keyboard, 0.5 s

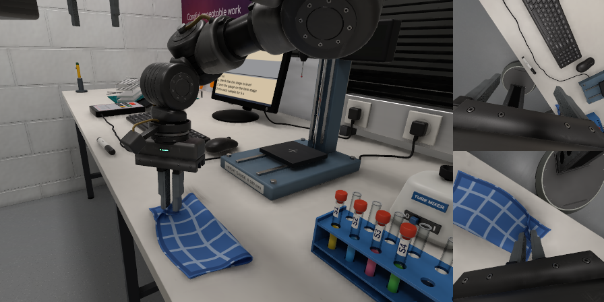R -94 270 443, -2 100 -7, -97 0 24, 11. L -355 -51 825, 0 100 0, 98 0 -22, 110. Camera 295, 1 35 94, 100 -2 0

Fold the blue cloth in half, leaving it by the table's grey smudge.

R> d17 r18 s6 j2 z4
